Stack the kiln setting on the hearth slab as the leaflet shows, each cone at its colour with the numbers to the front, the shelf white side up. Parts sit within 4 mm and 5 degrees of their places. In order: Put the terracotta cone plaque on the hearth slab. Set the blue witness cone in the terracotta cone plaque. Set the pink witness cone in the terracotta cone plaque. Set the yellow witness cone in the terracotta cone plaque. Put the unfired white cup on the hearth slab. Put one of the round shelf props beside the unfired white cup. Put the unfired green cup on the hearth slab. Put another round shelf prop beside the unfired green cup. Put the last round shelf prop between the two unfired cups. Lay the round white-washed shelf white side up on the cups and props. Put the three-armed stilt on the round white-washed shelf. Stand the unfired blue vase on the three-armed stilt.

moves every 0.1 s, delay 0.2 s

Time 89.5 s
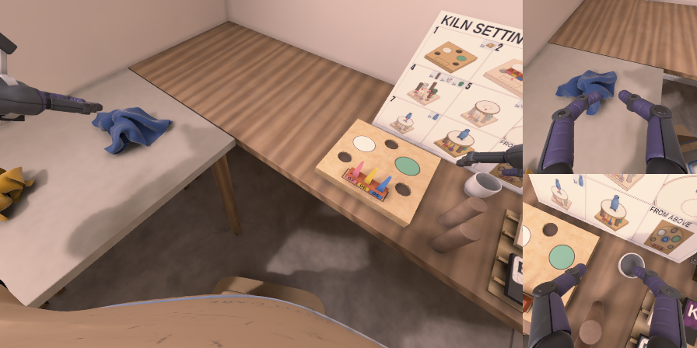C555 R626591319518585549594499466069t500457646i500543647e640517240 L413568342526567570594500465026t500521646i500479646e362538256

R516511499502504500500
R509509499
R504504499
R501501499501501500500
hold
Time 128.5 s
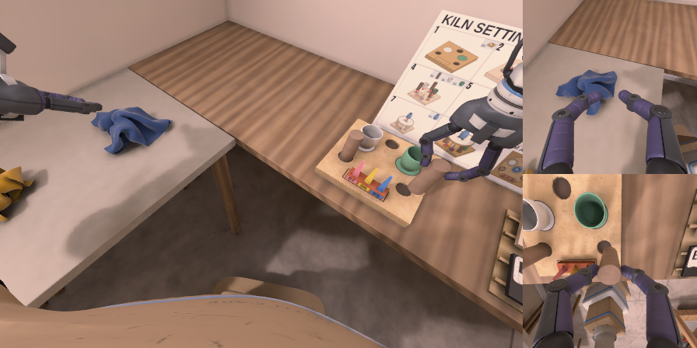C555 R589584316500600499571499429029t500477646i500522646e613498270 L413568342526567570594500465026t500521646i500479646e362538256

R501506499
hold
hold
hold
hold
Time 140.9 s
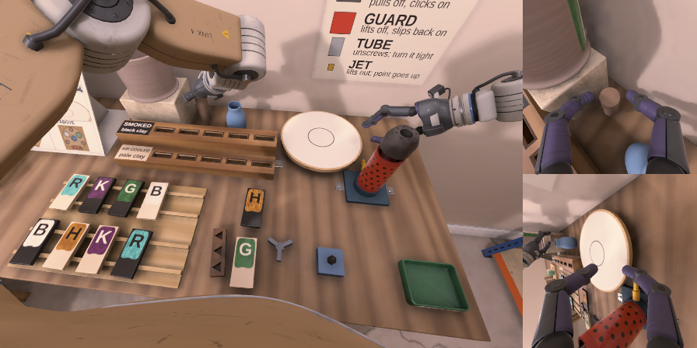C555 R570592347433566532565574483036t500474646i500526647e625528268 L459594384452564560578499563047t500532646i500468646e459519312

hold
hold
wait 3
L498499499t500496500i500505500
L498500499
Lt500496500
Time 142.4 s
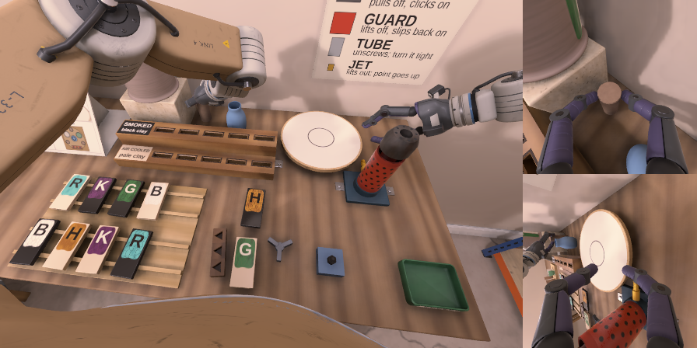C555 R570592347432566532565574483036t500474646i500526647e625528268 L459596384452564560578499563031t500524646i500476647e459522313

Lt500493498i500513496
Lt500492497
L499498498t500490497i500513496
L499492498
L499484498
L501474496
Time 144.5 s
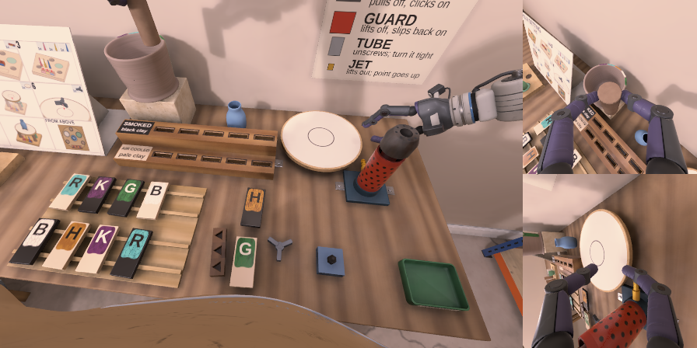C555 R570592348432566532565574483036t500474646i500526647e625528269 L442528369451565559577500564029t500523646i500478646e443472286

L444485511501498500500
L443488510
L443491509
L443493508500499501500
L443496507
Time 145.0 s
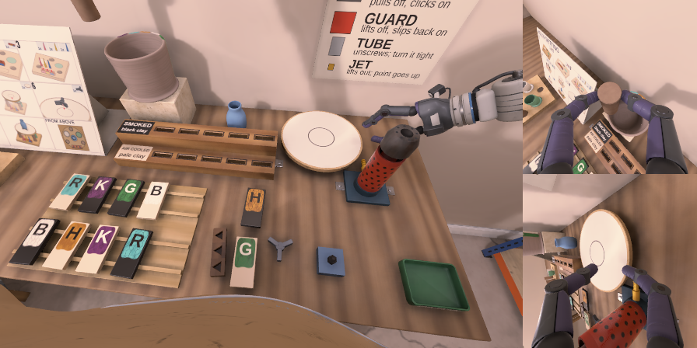C555 R570592347433566532565574483036t500474646i500526647e626528268 L410521375451565558576499565029t500523646i500478646e423472286

L443499506500499500500
L443502503501499500500
L443504501501498500500
L444505498e467520502
L446507496500498501500e467524501
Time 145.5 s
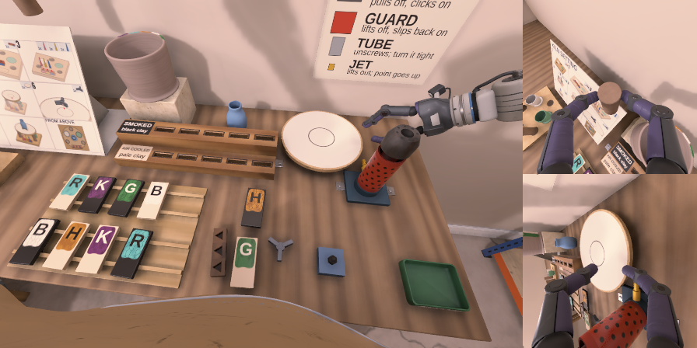C555 R571592347433566532565574483036t500474646i500526647e626528268 L380522378449565556574499567029t500523646i500478646e404480287

L445510493e466527500
L447512491500498500500e469528497
L448515487500498500500e470528494
L450517484501497501500e471528492
L452520482501497501500e473529489
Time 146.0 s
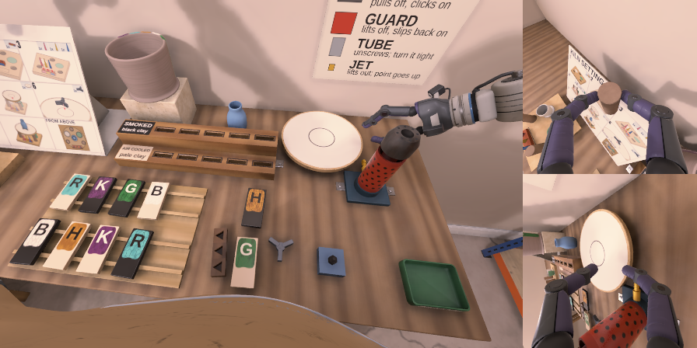C555 R571592347433566532565574483036t500474646i500526647e626528268 L354528374448566555572500569029t500523646i500478646e386493285

L453522480500497500500e476529488
L456525478500497500500e476532486
L460528476501496501500e477533484
L463532473501496501500e478535481
L467533473500496500500e483535480
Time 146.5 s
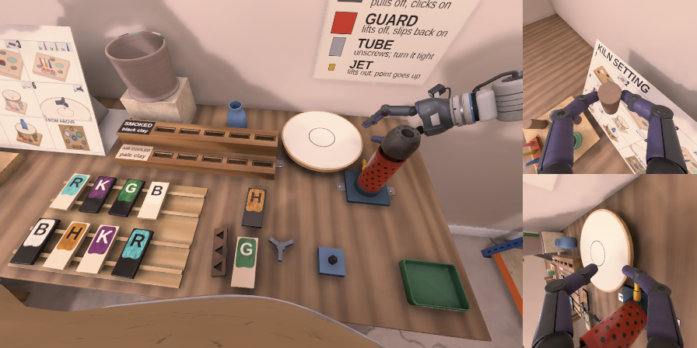C555 R571592348433566532565574483036t500474646i500526647e626528268 L329542364444565552568499573029t500523646i500478646e372510276

L472536472500495500500
L476539471500495501500
L480541471500495501500
L484542471501494500500
L489542472501494500500
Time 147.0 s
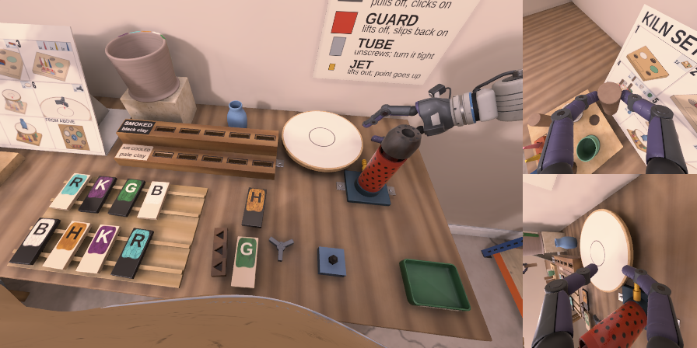C555 R571592348433566532565574483036t500474646i500526647e626527269 L313565348439565546560500580029t500523646i500478646e363529264

L492541474500494500500
L496536480500495501500e498512483
L499530486500497501500e499504488
L500521491500498500500e499500494
L501514495e499499498
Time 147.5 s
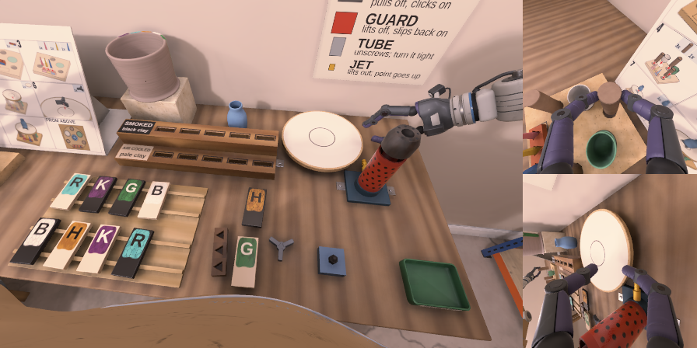C555 R571592348433566532565574483036t500474646i500526647e626528269 L309584338435564541554500584029t500523646i500478646e362541254

L501506498e499498500
L501500499e499499501
Le499497502
hold
hold
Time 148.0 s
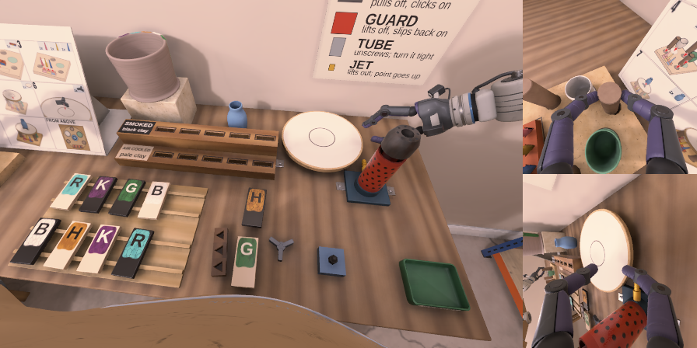C555 R571592348433566532565574483036t500474646i500526647e626528269 L309589337435565540553500585029t500523646i500478646e362541253

hold
hold
hold
hold
L503497499
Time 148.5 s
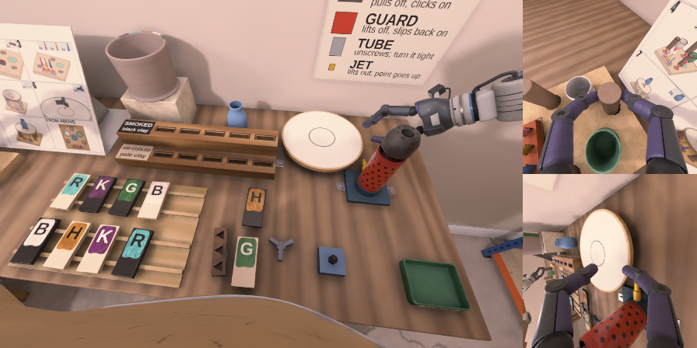C555 R571592348433566532565574483036t500474646i500526647e626528269 L309589337435565540553500585029t500523646i500478646e362540253

hold
L502497500
L501497499
hold
hold
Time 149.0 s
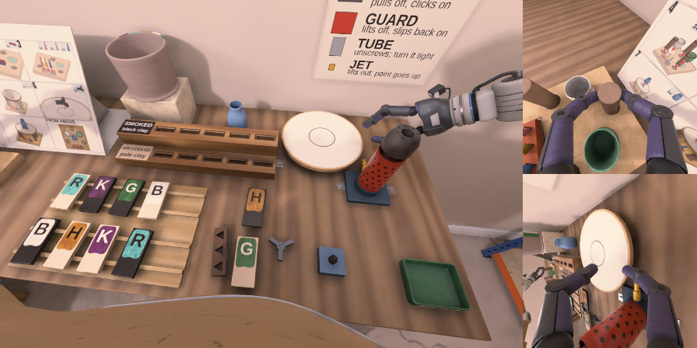C555 R571592348433566532565574483036t500474646i500526647e626528269 L310588338435565540553500585029t500523646i500478646e362540253

L501498500
L500499502501500501500
L500500502
L500501500
L501502499
L501503499
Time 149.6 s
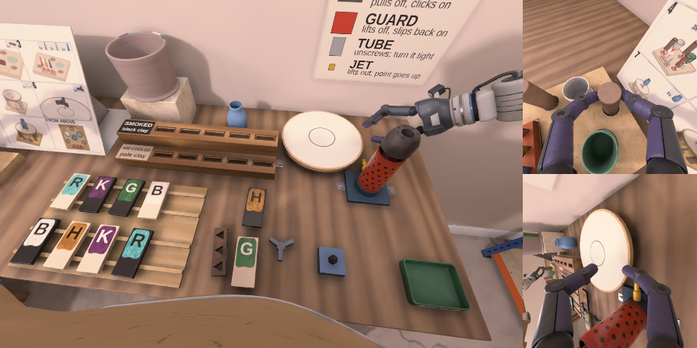C555 R571592348433566532565574483036t500474646i500526647e626528269 L309589339435564541553500585029t500523646i500478646e362540254

L501503499
L501502499
L501501498
L501500498
hold
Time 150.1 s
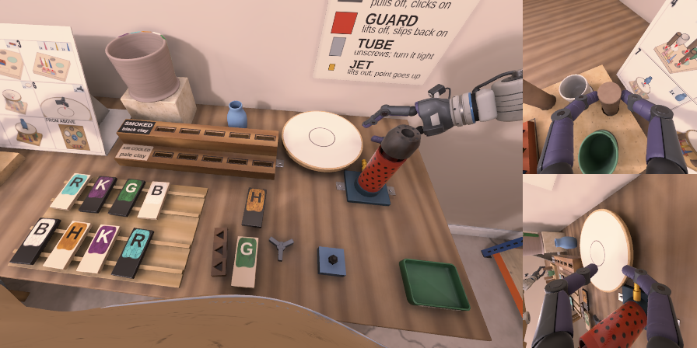C555 R571592348433566532565574483036t500474646i500526647e626528269 L309591339435564541553499585029t500523646i500478646e362540254

L500498499
hold
hold
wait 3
R501497505 Lt500495499i500508498
R501496510500499500500 L501497498t500499500i500501500
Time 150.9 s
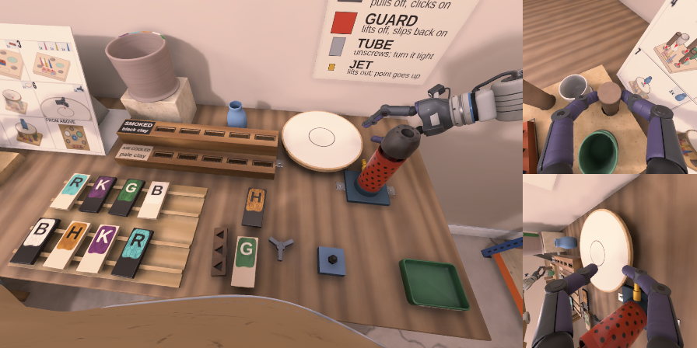C555 R571592348433566532565574483036t500474646i500526647e626528269 L309591339435564541553499585029t500523646i500478646e362539254

R501498510 Lt500502500i500498500
R501501506501499500500 Lt500504500i500496500e500495503
Lt500508500i500492500
L501496499t500508500i500492500
R501499499 L501488499t500505500
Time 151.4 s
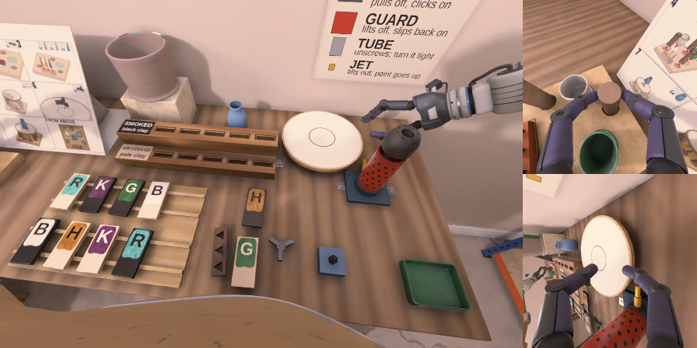C555 R571592352432566531565574484036t500474646i500526647e623528272 L309591339435564541553500585038t500528646i500473647e362538254

L501479499i500498500
L502468501499501499500
L504459503498502498500
L511452507497503497500
L517452510496503497500
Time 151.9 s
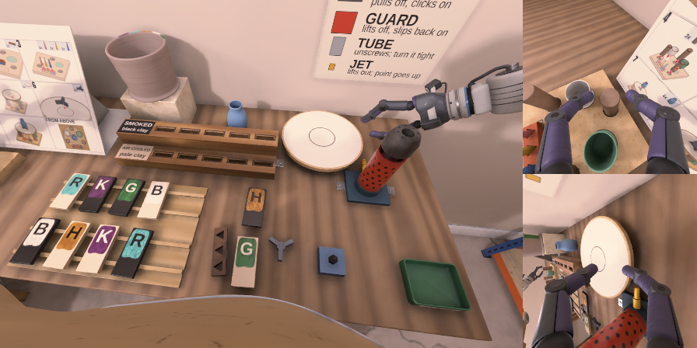C555 R571592352432566532565574484036t500474646i500526647e623528272 L310579340436565541554500584048t500532646i500468647e362536256

L517464508496502498500
L514479505498501499500
L510488503499501499500
R500498498 L509489503499501499500
L510489503498501499500
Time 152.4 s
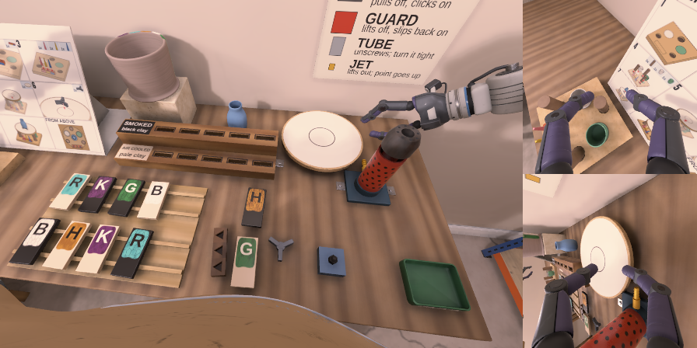C555 R571592352432566532565574484036t500474646i500526647e623528272 L316564343440569541558501582048t500533646i500468647e363529264

L511489504498501499500
L513490506499502498500e505487510
Re499500502 L512489505499502498500e504478505
L518484506498502498500e508466506
L531476508496504497500e514453512
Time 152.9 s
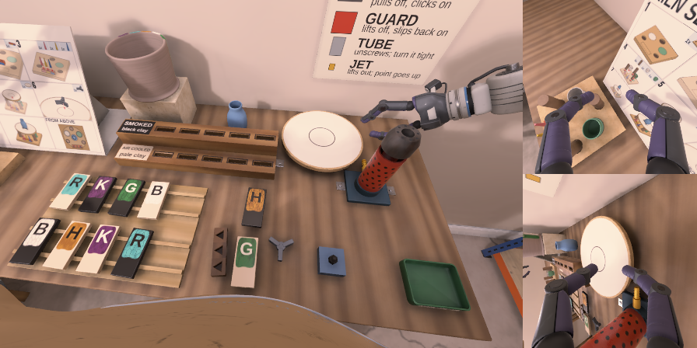C555 R571592352432566532565574484036t500474646i500526647e623528272 L322561347444572541560502580048t500533646i500468647e365524268

L543474511494505495500e521450517
L550481515494506494500e524458522
L553486517494507493500e526465523
L553489517494508492500e528471524
L554492517494509492500e528478524
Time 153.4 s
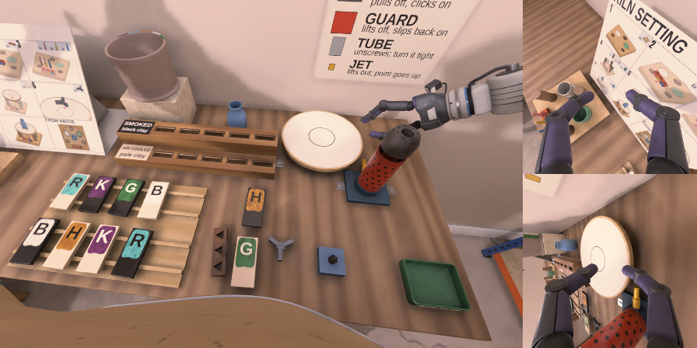C555 R571592352432566532565574484036t500474646i500526647e622528272 L342551354452579539567504574048t500533646i500468647e374502276

L555494517494510492500e528483524
L555495515494510492500e528485524
L554496514494510492500
L555496513494510491500
L554496512495510491500
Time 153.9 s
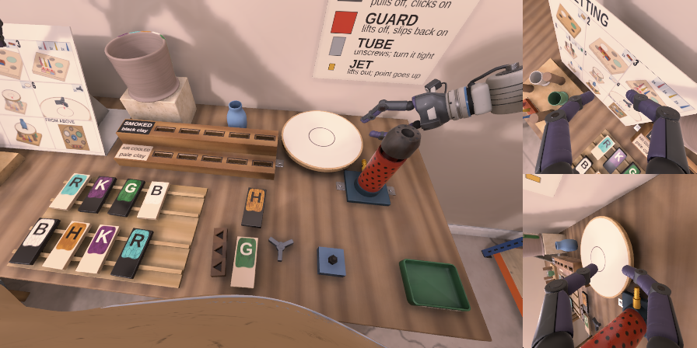C555 R571592352432566532565574484036t500474646i500526647e623528272 L370548363469588536578502562048t500533646i500468647e389492287

L555496511495510491500
L555496510495510491500
L554496508496510491500e533495517
L555496507496511491500e535494514
L555496506496511491500e535496513
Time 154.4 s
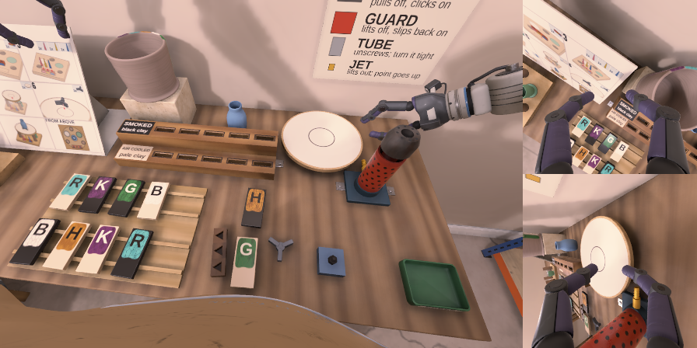C555 R571592352432566532565574484036t500474646i500526647e622528272 L399547369489595530588495548048t500533646i500468647e404489296

L556496505497511491500
L555496504497511491500
L555497503497511490500e533503511
L555497502497511490500e530504509
L555497500498511490500e528506509
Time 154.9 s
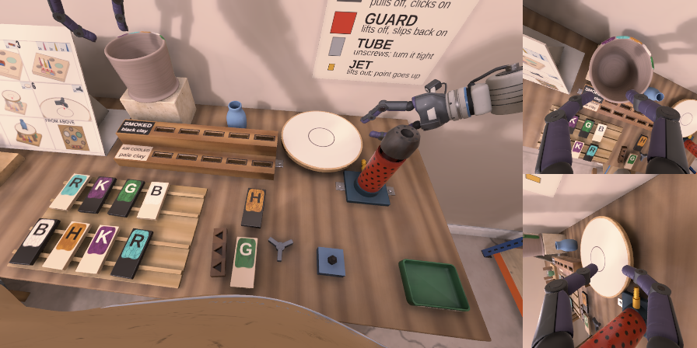C555 R571592352432566532565574484036t500474646i500526647e622528272 L429545373509597524594484530048t500533646i500468647e420488302

L555499499498510490500
L554502498498510490500
L554503497499510491500
L553505496500509491500
L554508495500509490500
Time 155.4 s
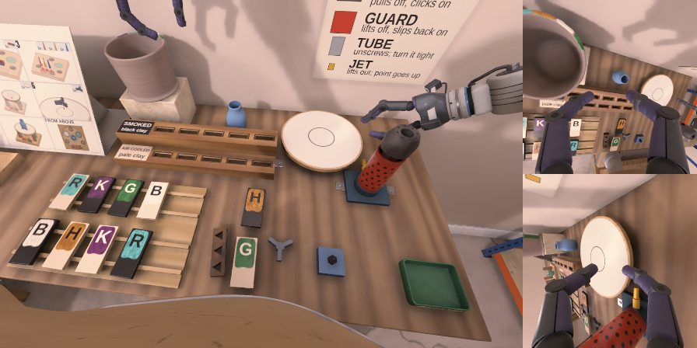C555 R571592352432566532565574484036t500474646i500526647e622528272 L459545374529594515594469513048t500533646i500468647e433490305

L553511495499509490500
L551514495500508491500e520521511
L550518494500507491500
L548524492500507491500
L545529491501507492500
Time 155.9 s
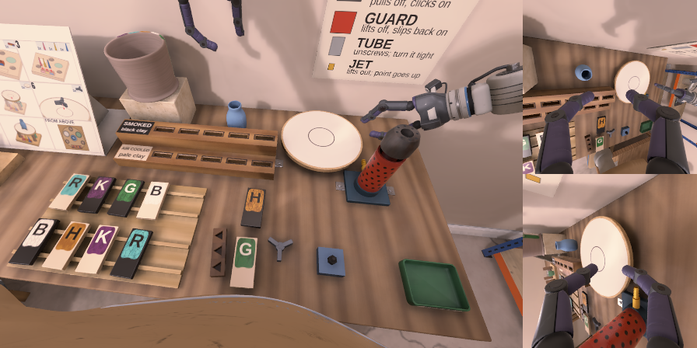C555 R571592352432566532565574484036t500474646i500526647e622528272 L492552372547588507588453498048t500533646i500468647e441499310

L540534491501507492500
L536540490501507492500
L528545491501505493500
L520546491501504493500
L513544491501504494500
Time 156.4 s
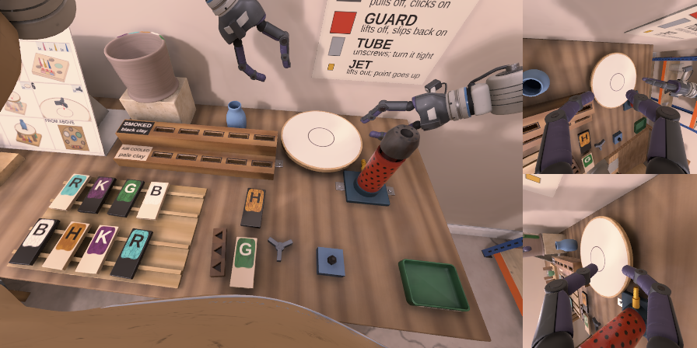C555 R571592352432566532565574484036t500474646i500526647e622528272 L512569368558581501581443487048t500533646i500468647e443513315

L506538493501503495500
L502529495501502497500
L500522496501501498500
L499513497500501499500
L498505498
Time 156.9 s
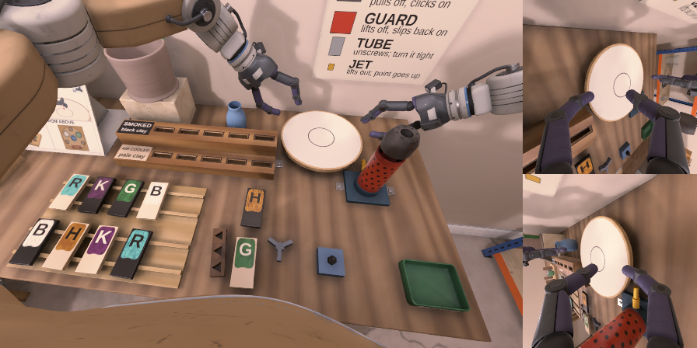C555 R571592351432566532565574484036t500474646i500526647e622528272 L518590365565576499575436482048t500533646i500468647e440526318

L498500498
hold
hold
hold
hold
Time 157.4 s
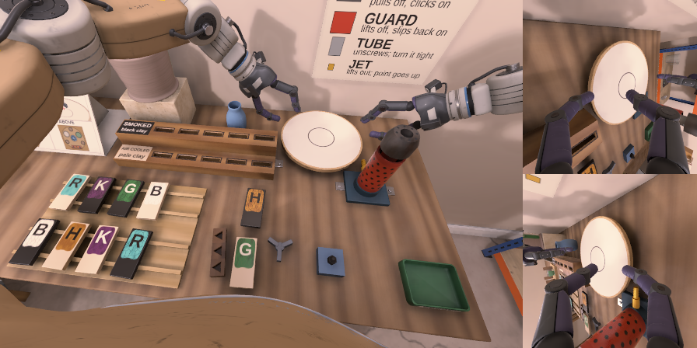C555 R571592351432566532565574484036t500474646i500526647e622528272 L518592365565576498575436482048t500533646i500468647e440527318

hold
L497499497
L496499497
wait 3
R497497496494496499500t500495500i500504500 L498498495501502499500
R494495492488492497500 L498497492501504499500
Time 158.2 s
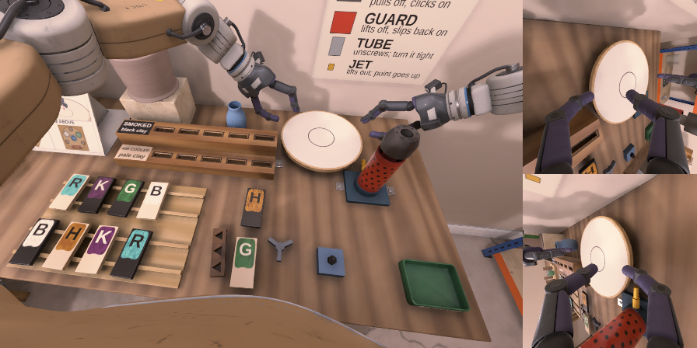C555 R571592351432566532565574484036t500474646i500526647e622528272 L517592364565576498575436482048t500533646i500468647e439527318

R492494492485491496500 L497498493500504500500
R493496492486491496500 L498500495500503500500
R495499494489492496500 L499500496
R497500495492495497500
R498500496
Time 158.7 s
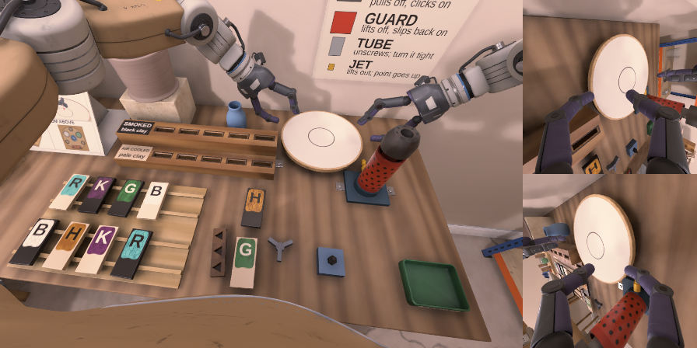C555 R568591348433574506572566478045t500469646i500530647e607523283 L517592362565576495573436477048t500533646i500468647e439527318

R499500497499499499500
hold
hold
hold
hold
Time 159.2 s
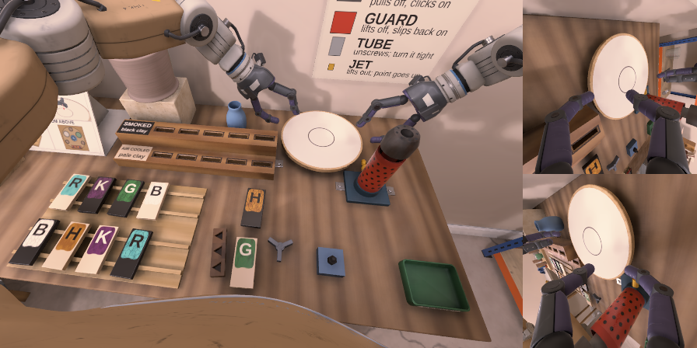C555 R568592347434576502573564478045t500469646i500530647e603523285 L517592362565576495573436477048t500533646i500468647e438527318

R498499497
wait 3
R500509497 L499509498
R500519497 L500519498
R500525498 L500525498
R499525498 L501525498
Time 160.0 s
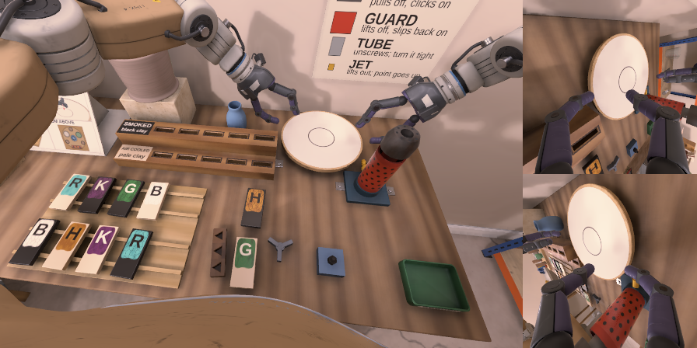C555 R568596347434576502573564478045t500469646i500530647e603526285 L517596362565576495573435477048t500533646i500468647e439530318

R496520499 L503521496500500501500
R493512500 L506513495
R490505500 L509505494500500500500
R489501500 L509501495
R492499500 L505499496
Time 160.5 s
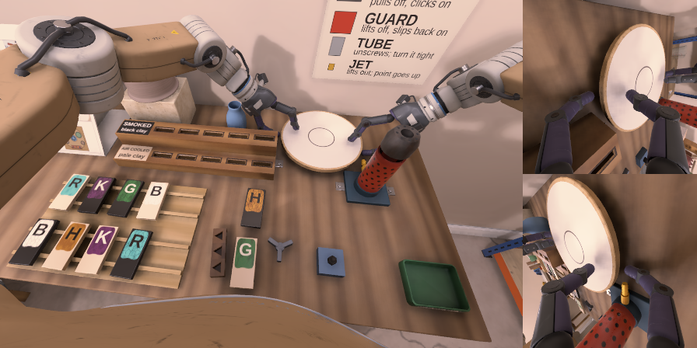C555 R566606348434575501573564478045t500469646i500530647e600532286 L520606361565576495573436478048t500533646i500468647e443535317

hold
L499498498
hold
hold
hold
Rt500506500i500494500 Lt500495500i500505500
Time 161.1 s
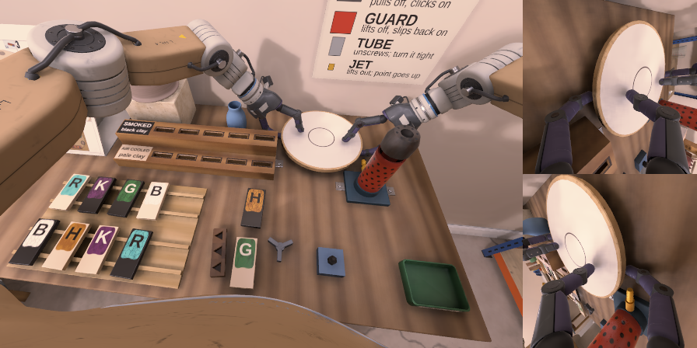C555 R564606348434576502573564478045t500469647i500530647e599533287 L522606361565576495573436478048t500532646i500468647e445536317

R498498498 L499498498
Rt500506500 Lt500495500i500505500
Rt500506500i500494500 Lt500495500i500505500
Rt500506500i500494500 Lt500495500i500505500
Rt500506500i500494500 Lt500495500i500505500
Rt500506500i500494500 Lt500495500i500505500
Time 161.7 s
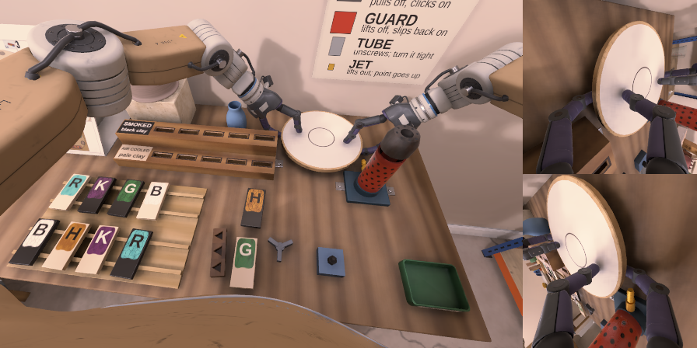C555 R564606348434576502573564478027t500478647i500522647e599533287 L522605361565576495573436478033t500525646i500475647e445535317

Rt500505498i500493498 Lt500495500i500505500
Rt500513495i500482493 Lt500495500i500505500
Rt500520491i500471486 Lt500496499i500506498
Rt500521490i500469484 L499499497t500488495i500518493
R500498497500500500500t500522490i500469484 Lt500481491i500528486
Lt500480490i500530485
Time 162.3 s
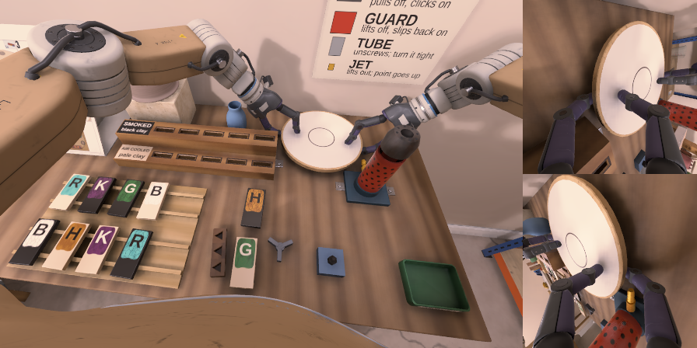C555 R564606348434575502573565478019t500482645i500518646e599533287 L522606361565576495573436478022t500519646i500481646e445536317

Rt500520491 Lt500480491i500530485
R499497498 L498498498
R499493498 L499493498
R499487497 L499488498
R500483497 L499483498
